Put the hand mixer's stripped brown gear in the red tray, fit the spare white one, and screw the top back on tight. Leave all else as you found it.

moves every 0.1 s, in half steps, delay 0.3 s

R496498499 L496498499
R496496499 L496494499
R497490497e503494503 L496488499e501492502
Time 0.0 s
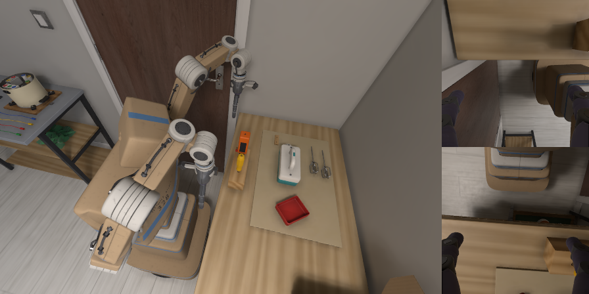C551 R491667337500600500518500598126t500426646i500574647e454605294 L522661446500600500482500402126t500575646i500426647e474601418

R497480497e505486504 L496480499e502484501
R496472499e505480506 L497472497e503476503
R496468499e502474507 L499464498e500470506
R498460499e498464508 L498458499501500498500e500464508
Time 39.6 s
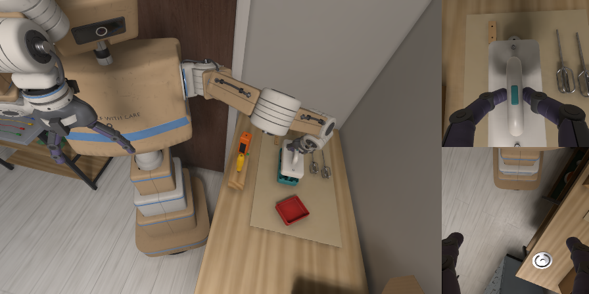C551 R432591317500600500598500521126t500426646i500574647e381531341 L586670383511589544597500477014t500515646i500485646e531576339

L409504523e456494478
L425518519501500502500
L457544512
L484566505
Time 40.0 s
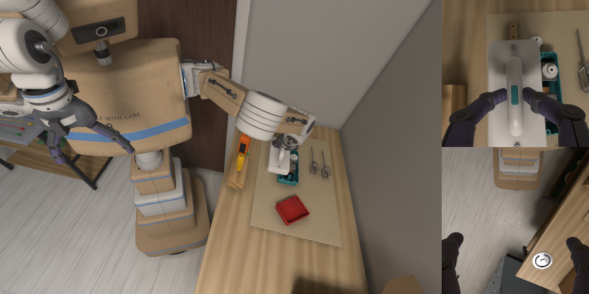C551 R432591317500600500598500521126t500426646i500574647e381531341 L569669388511589544597499477014t500515646i500485646e522574334

L495570503
L496556501
L496536501
L496518501
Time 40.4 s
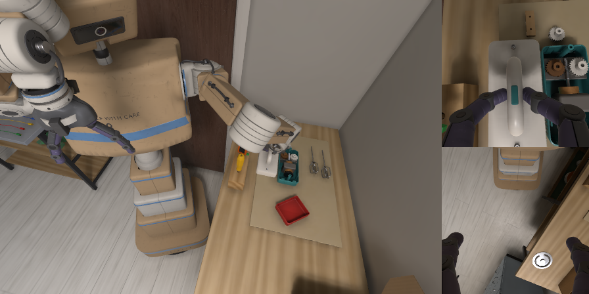C551 R432592317500600500598500521126t500426646i500574647e382531341 L561681389510589545597500477014t500515646i500485646e520581331

L498506501
hold
hold
Lt500493497i500511496
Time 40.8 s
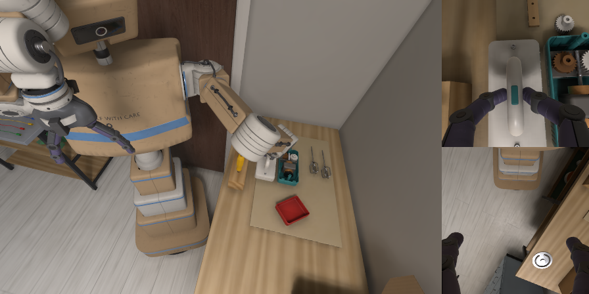C551 R432591317500600500598500521126t500426646i500574647e381531341 L561689389510589545597500477014t500515645i500485646e521589331

Lt500499500i500501500
L498496501t500502500i500498500
Lt500504500i500496500
L498496501t500511500i500490500
L498492501t500516500i500485500
L498476501t500512500i500488500
L499460502i500493500
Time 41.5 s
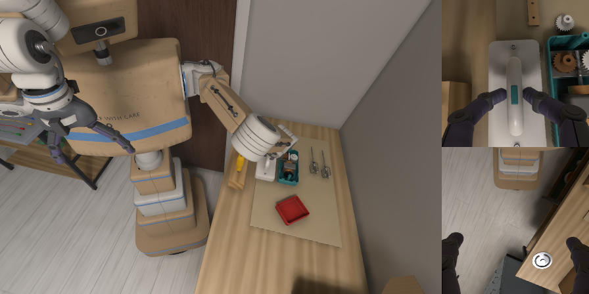C551 R432592317500600500598500521126t500426646i500574647e382531341 L561689389510589544597500477019t500517646i500482647e522589331

L511456503496500501500i500498500
L526462504491500501500
L556472502484500504500e559462541
L580482504478500504500
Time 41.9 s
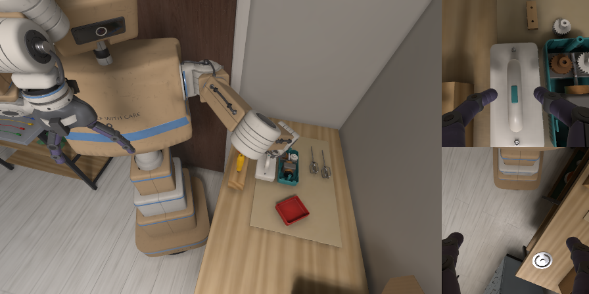C551 R432591317500600500598500521126t500426646i500574647e382531341 L561684389510589544597500477046t500532646i500469647e521586331

L587486503475500505500
L579488503476500503500
L560488504480500502500
L537490503487500500500
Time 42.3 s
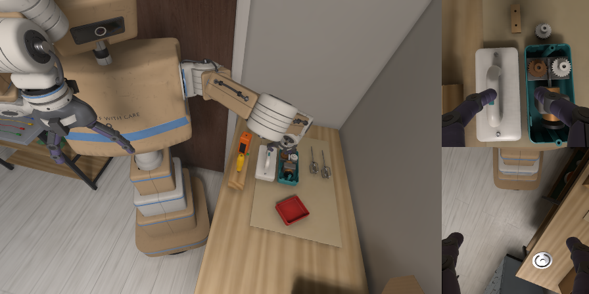C551 R432591317500600500598500521126t500426646i500574647e382531341 L573679389508594534597500477047t500532646i500469647e532578340

L516494503
L504496501498500499500
hold
hold
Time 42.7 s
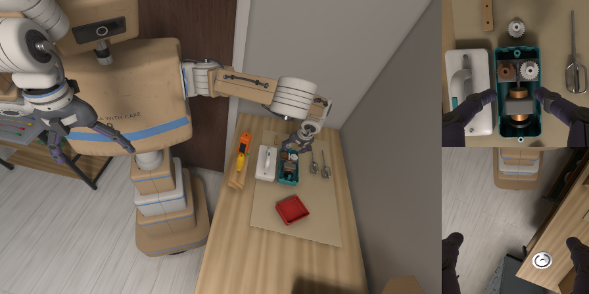C551 R432591318500600500598500521126t500426646i500574647e381531341 L587677389505598521597500477047t500532646i500469647e544575352

L492512512491500501500t500496500i500505500
L485528523484500504500
L481540534478500504500t500496500i500505500
L481544536475500505500t500496500i500505500
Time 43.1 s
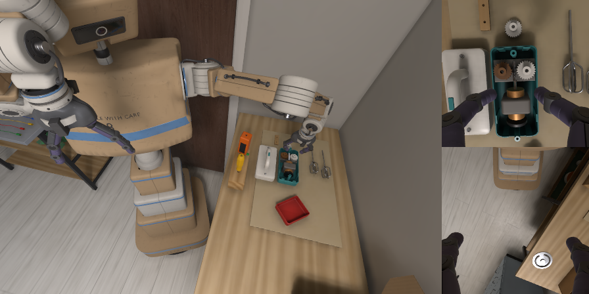C551 R432591317500600500598500521126t500426646i500574647e381531341 L587677389505598520597500477047t500532646i500469647e545575353

L484538526480500504500t500496500i500505500
L490530514489500503500t500496500i500505500
L494524506t500496500i500505500
L497518503t500496500i500505500
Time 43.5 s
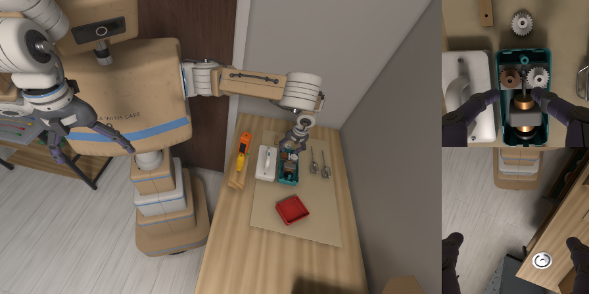C551 R432591318500600500598500521126t500426646i500574647e381531341 L584686395501600505597500477037t500527646i500474647e553579364

L498508501t500496500i500505500
Lt500496500i500505500
Lt500496500i500505500
Lt500496500i500505500
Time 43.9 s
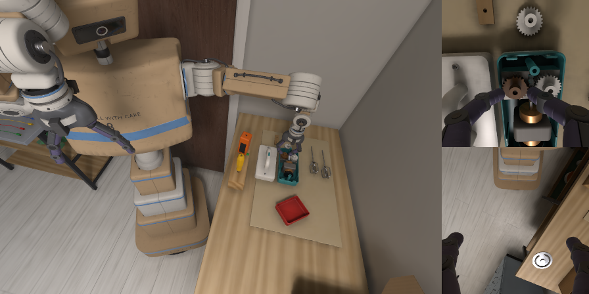C551 R432591317500600500598500521126t500426646i500574647e381531341 L583692397500600500597500477027t500523646i500479647e556583368

L498498501t500496500i500505500
Lt500496500i500502500
Lt500501500
Lt500497499i500506498
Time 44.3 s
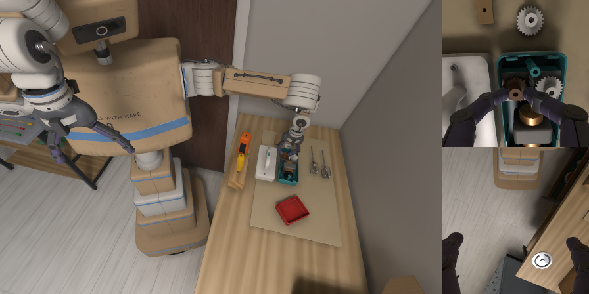C551 R432591317500600500598500521126t500426646i500574647e381531341 L583693397500600500597500477017t500518646i500485647e556583369

L498496501t500494497i500512495
L498486501t500491497i500514494
L499472502t500492497
L498462501
L496456499
L496456484
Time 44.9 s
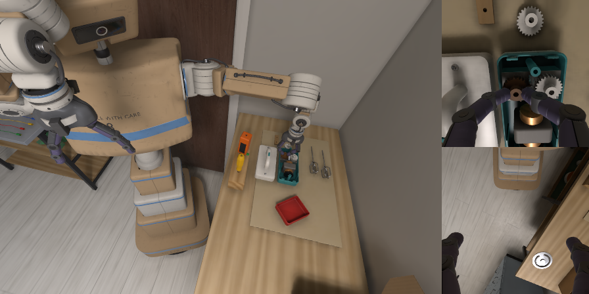C551 R432592317500600500598500521126t500426646i500574647e381531341 L583693397500600500597500478012t500515646i500487646e556583368

L496458465
L495468436
L494478410e465474456
L491484393
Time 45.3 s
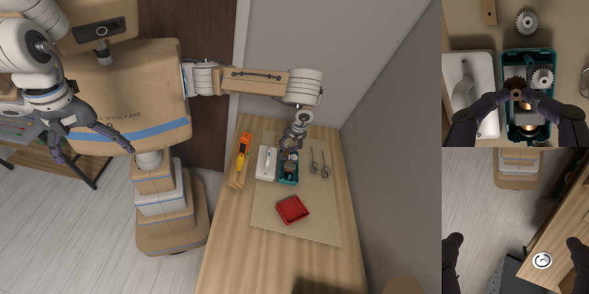C551 R432591318500600500598500521126t500426646i500574647e381531341 L583684395500600500597500477011t500515645i500487646e554577365

L492488389
L492500389
L492510389498500499500
L492522389
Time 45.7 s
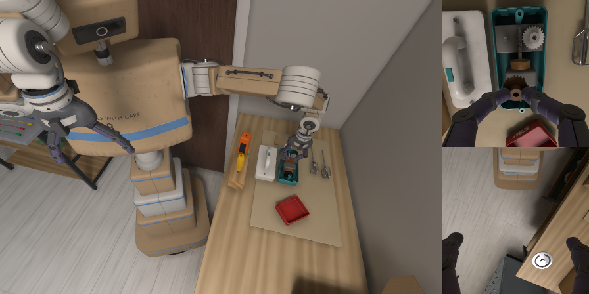C551 R432592317500600500598500521126t500426646i500574647e381531341 L582679376500600500597500477011t500515645i500487646e546571356

L491528393
L490530401
L493528414e485552473
L496520438e488550478
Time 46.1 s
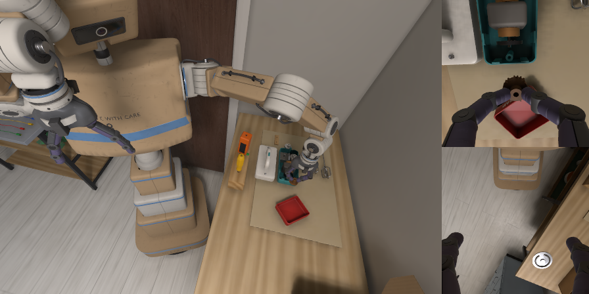C551 R432591317500600500598500521126t500426646i500574647e381531341 L581682351500600500597500478011t500515645i500487646e539573347

L495512463e497536491
L495504484e501520498
Le502510501
hold
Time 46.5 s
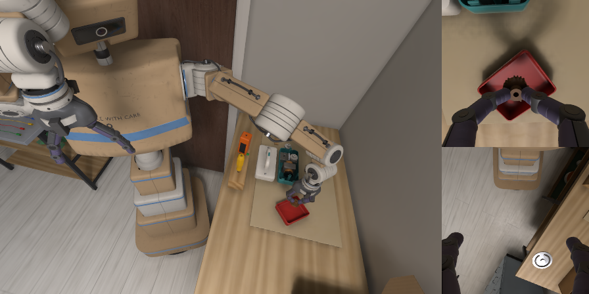C551 R432591317500600500598500521126t500426646i500574647e381531341 L580688332500600500597500478011t500515645i500487646e536583341

hold
L498512501
L498530501e502544499
L497536503e501552496
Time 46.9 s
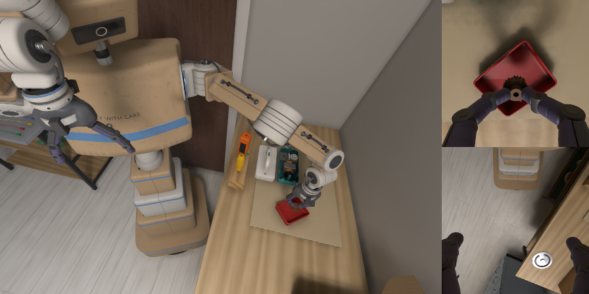C551 R432591318500600500598500521126t500426646i500574647e381531341 L580689330500600500597500478011t500515645i500487646e535585340

L497534503e502548501
L498524501e503536503
L498512501e501526502
L497504503e503512503
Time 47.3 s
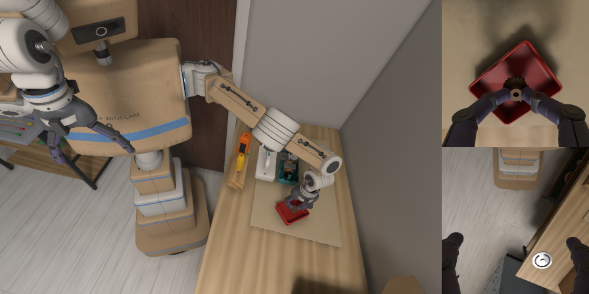C551 R432591317500600500598500521126t500426646i500574647e381531341 L580695330500600500597500478011t500515645i500487646e535591340

hold
hold
L498496501
Lt500494498i500509497
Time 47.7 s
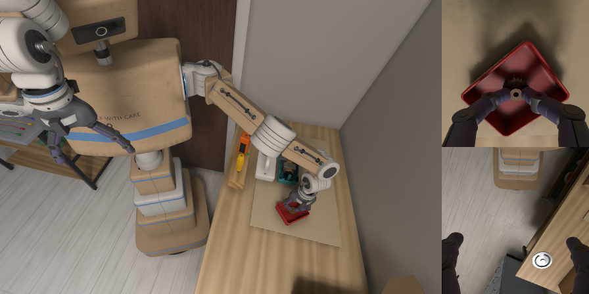C551 R432591317500600500598500521126t500426646i500574647e381531341 L580700330500600500597500478011t500515645i500487646e535596340

L498494501t500498499i500503499
Lt500501500i500499500
Lt500503500i500497500
Lt500505500i500495500
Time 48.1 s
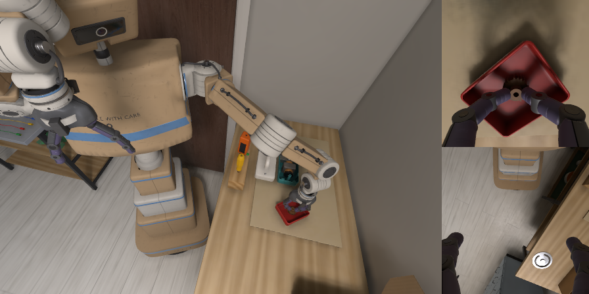C551 R432591317500600500598500521126t500426646i500574647e381531341 L580700330500600500597500478011t500515646i500487646e535596340

L495494503t500512500i500487500
L495490503t500508500i500490500
L498470501
L499448504
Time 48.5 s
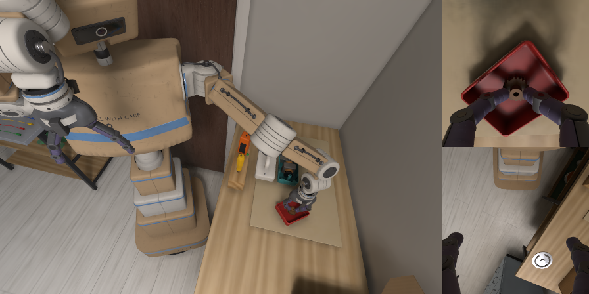C551 R432591317500600500598500521126t500426646i500574647e381531341 L580699330500600500597500478017t500518646i500484647e535596340

L499426510
L499416525
L505438558
L514464592
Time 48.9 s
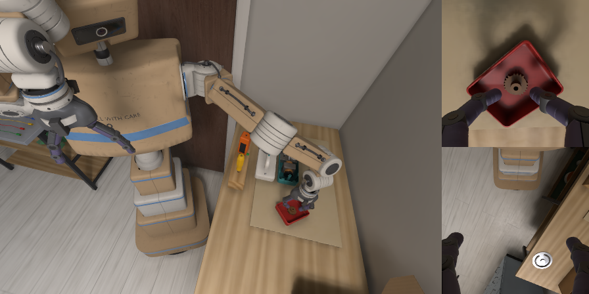C551 R432591317500600500598500521126t500426646i500574647e381531341 L580694330501600499597499478035t500526646i500475647e534592339

L519486617
L520494627
L519496629
L519496631
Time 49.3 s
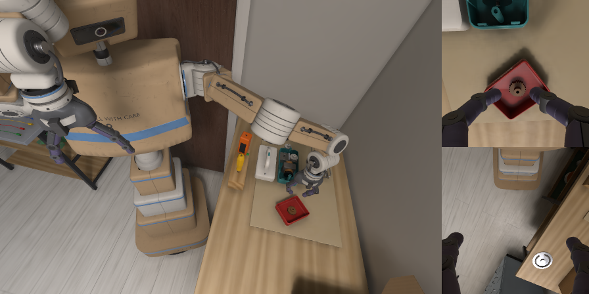C551 R432591317500600500598500521126t500426646i500574647e382531341 L582681342501600499597499478035t500526646i500474647e534582340

L520496634
L520496634502500501500
L521498630
L521498630
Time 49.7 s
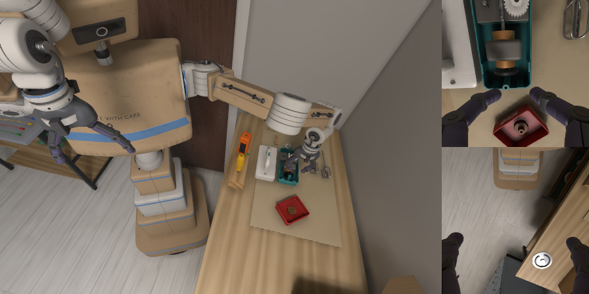C551 R432591317500600500598500521126t500426646i500574647e381531341 L587681370500600499597499477035t500526646i500474647e544584349

L518498625
L515504609
L510526578
L505548545
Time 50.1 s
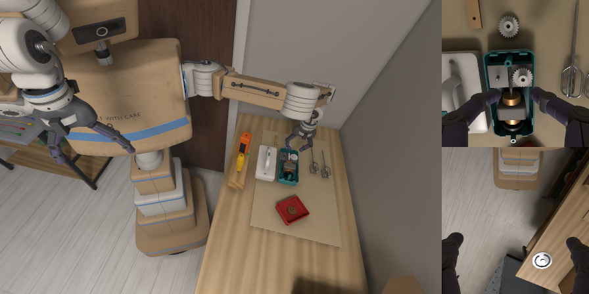C551 R432591317500600500598500521126t500426646i500574647e381531341 L592681399500600500597500477035t500526646i500474647e556587367

L502552520
L499542504
L496520499
hold
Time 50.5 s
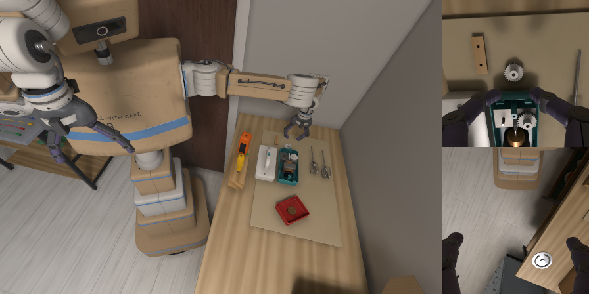C551 R432591318500600500598500521126t500426646i500574647e381531341 L594685416499600500597500477035t500526646i500474647e561592382

L498496501
hold
L498500501t500496500i500505500
L495514503
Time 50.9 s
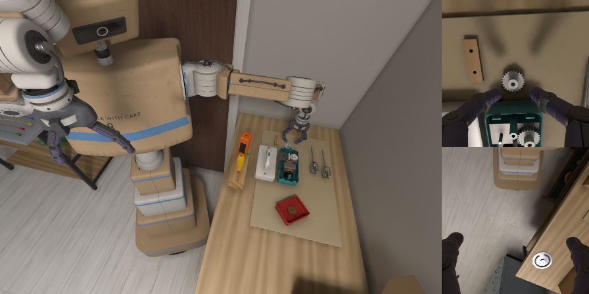C551 R432591317500600500598500521126t500426646i500574647e381531341 L595693417500600500597500478035t500526646i500474647e562594384

L493526504t500496500i500505500
L493528502t500496500i500505500
L495524503t500496500i500505500
L498512501t500496500i500505500
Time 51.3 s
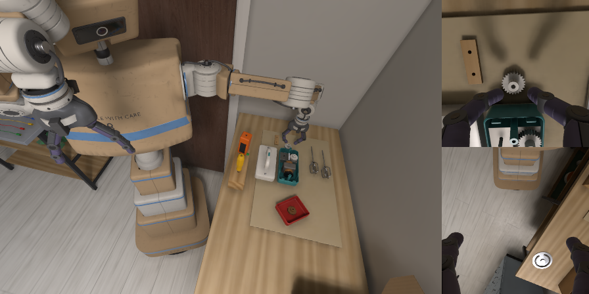C551 R432591317500600500598500521126t500426646i500574647e381531341 L594696417500600500597500477028t500523646i500478647e562595385

L498502501t500496500i500505500
Lt500496500i500505500
Lt500496500i500505500
Lt500496500i500505500
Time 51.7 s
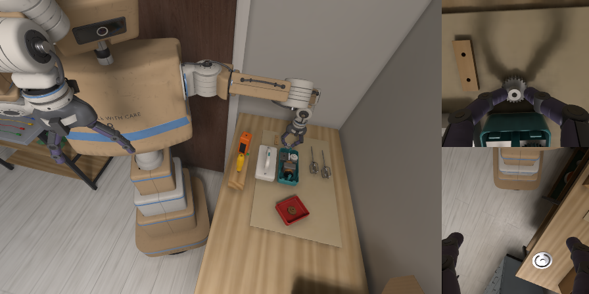C551 R432591317500600500598500521126t500426646i500574647e381531341 L594701417500600500597500477018t500518646i500484647e562598387

Lt500498499i500503498
Lt500495498i500508497
Lt500492496i500512494
L498492501i500512495
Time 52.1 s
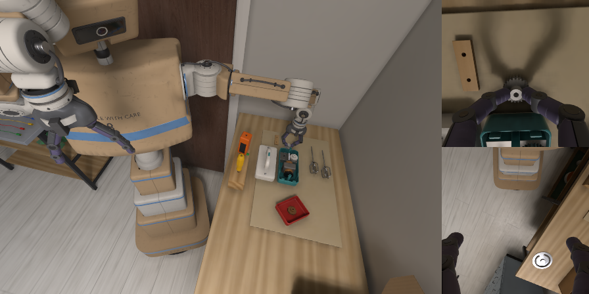C551 R432591317500600500598500521126t500426646i500574647e381531341 L594700417500600500597500477012t500515646i500487647e562598387

L496474501t500492497i500512495
L494450498
L492426491
L487414481
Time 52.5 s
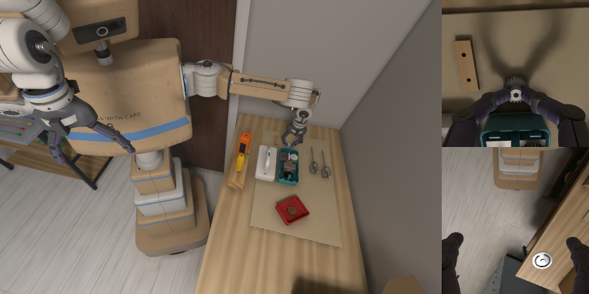C551 R432591317500600500598500521126t500426646i500574647e381531341 L594700417500600500597500478010t500515645i500488646e562598387

L472434454
L459464429
L453482421
L458494433
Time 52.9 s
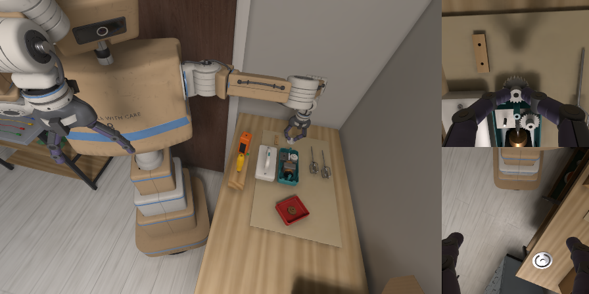C551 R432591317500600500598500521126t500426646i500574647e381531341 L592685414501600500597500478010t500515645i500488646e561591379

L474510456
L488520484
L495512496498500499500
hold
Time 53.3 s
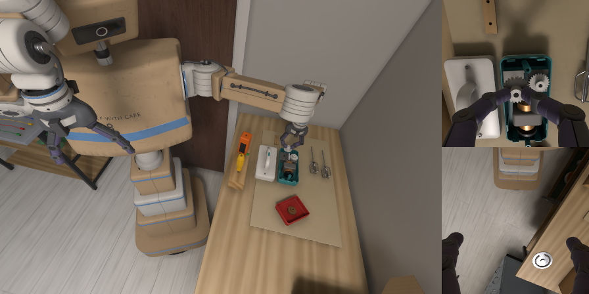C551 R432592317500600500598500521126t500426646i500574647e381531341 L584682399501600500597499478010t500515645i500488646e554588362

hold
hold
L497510503
L496522505
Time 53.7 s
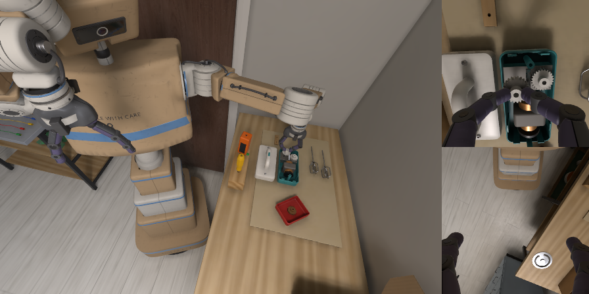C551 R432591318500600500598500521126t500426646i500574647e381531341 L583685397501600500597499477010t500515645i500488646e553589361

L496520505
L498516501
L498512501
L498510501
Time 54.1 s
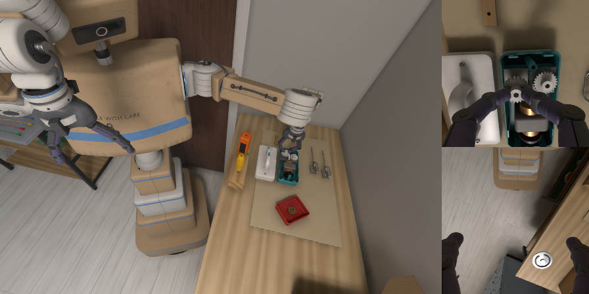C551 R432591317500600500598500521126t500426646i500574647e381531341 L583688397500600500597500478010t500515645i500488646e554591361

L496512501
L497512503
hold
hold
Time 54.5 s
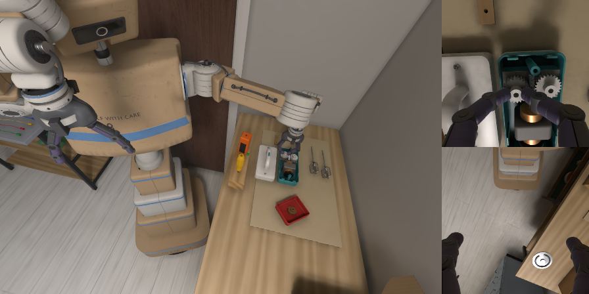C551 R432591317500600500598500521126t500426646i500574647e381531341 L583692397501600500597499477010t500515645i500488646e554593362

hold
Lt500496499i500506498
L498496501t500501500i500501500
Lt500502500i500498500
Lt500504500i500496500
Lt500510500i500488500
L498492501t500510500i500486500
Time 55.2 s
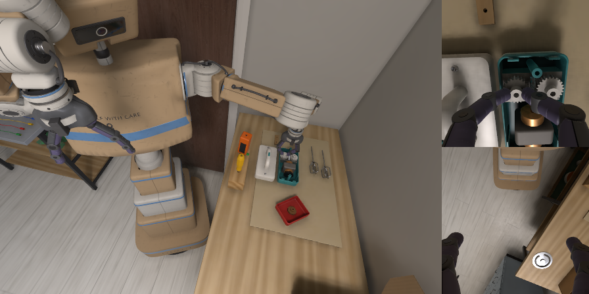C551 R432592317500600500598500521126t500426646i500574647e382531341 L583693397501600500597499478011t500515646i500487646e554594362

L496472501t500507500i500485500
L492452498502500499500i500494500
L471446491516500496500i500499500
L445448481529502494500
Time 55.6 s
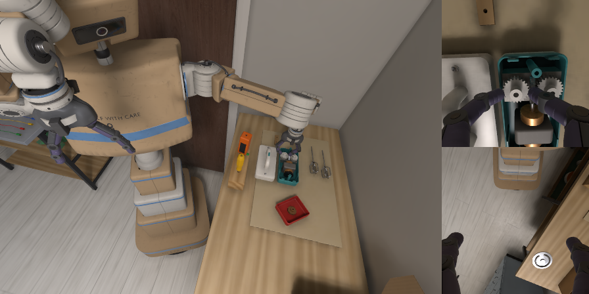C551 R432591317500600500598500521126t500426646i500574647e381531341 L583693397501600500597499478029t500524646i500479646e554594362

L422460468545502491500
L409476464553500489500
L420492474545500491500
L444502485533500493500
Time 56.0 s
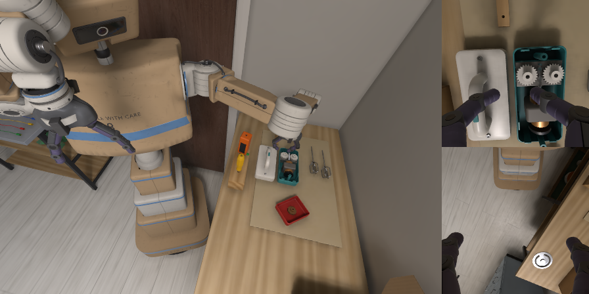C551 R432591318500600500598500521126t500426646i500574647e381531341 L577683395504599510597499477037t500527646i500473646e545589349

L472504496517500499500
L491500501506500500500
hold
hold
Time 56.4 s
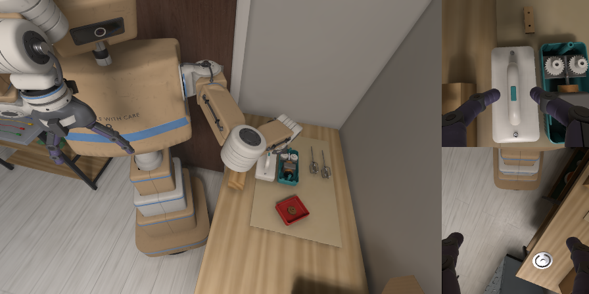C551 R432592317500600500598500521126t500426646i500574647e382531341 L561680389511590543597499476037t500527646i500473646e515596328

hold
hold
L498516501t500496500i500504500
L498532499499498502500
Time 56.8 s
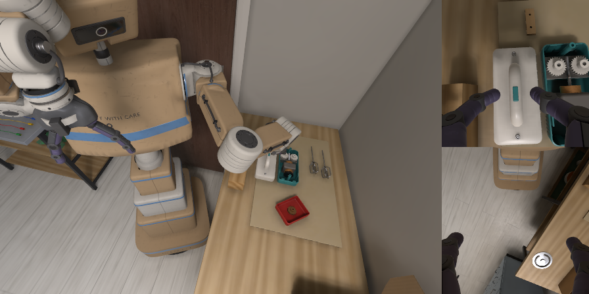C551 R432591317500600500598500521126t500426646i500574647e382531341 L561680389511589544597500476037t500527646i500473646e513597328

L498534501t500496500
L498530501t500496501i500504501
L498516501499500498500t500496501
Lt500495500i500504500
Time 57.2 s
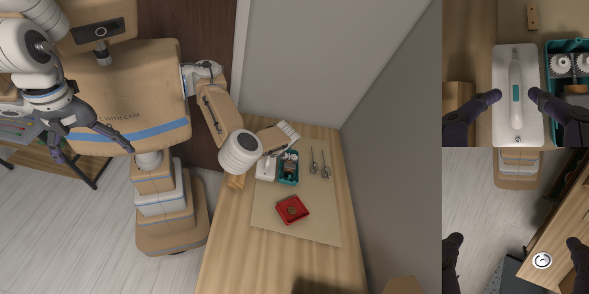C551 R432592317500600500598500521126t500426646i500574647e382531341 L561685389510589544597501477031t500523646i500476646e514600328

Lt500494500i500505500
Lt500494500i500505500
Lt500500499i500505500
Lt500498499i500501499
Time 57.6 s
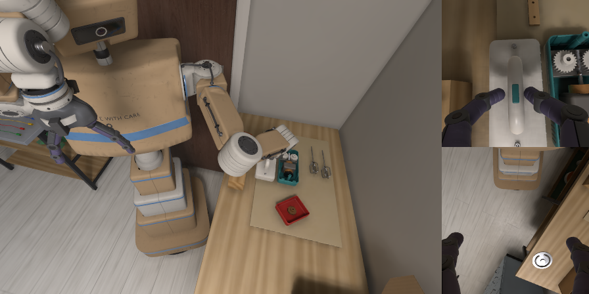C551 R432591317500600500598500521126t500426646i500574647e382531341 L560689389510589544597500477022t500518646i500480647e514603328

Lt500493497i500509496
Lt500486495i500516493
L498494501t500483493i500522490
L498484501
L498468501t500486494
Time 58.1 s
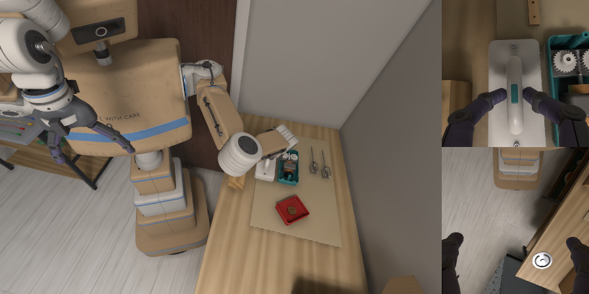C551 R432592317500600500598500521126t500426646i500574647e382531341 L560689389510589544597500477017t500516646i500483646e514603328

L498444501
L500426500
L506422500
L522428496
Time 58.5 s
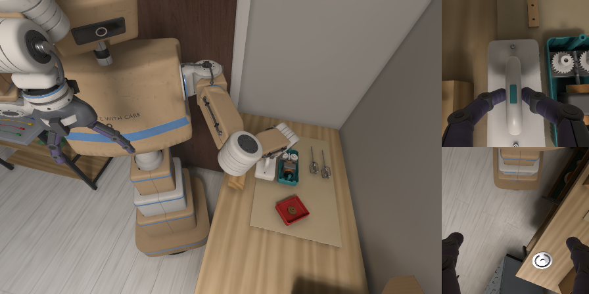C551 R432592317500600500598500521126t500426646i500574647e382531341 L560687389510589544597500477014t500514646i500483646e513601328

L551456490e532462512
L578478484
L590492479500498500500
L586498480
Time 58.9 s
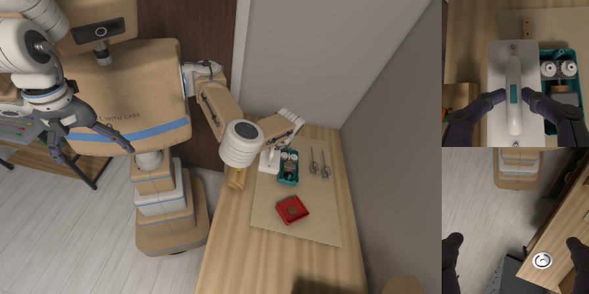C551 R432591317500600500598500521126t500426646i500574647e382531341 L563670388511589543597500477014t500514646i500483646e514590328

L558508486
L530520492
L509528499
L502530501
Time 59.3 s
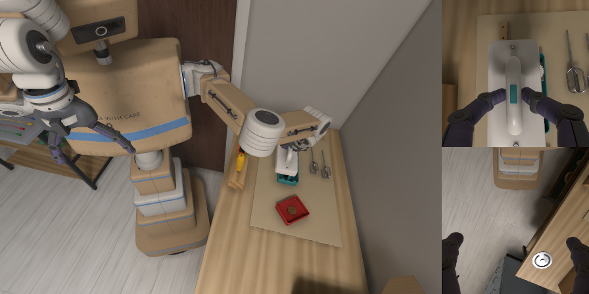C551 R432592317500600500598500521126t500426646i500574647e381531341 L582668384509589544598501478014t500514646i500483646e526586334

L499520502
L498508501
hold
hold
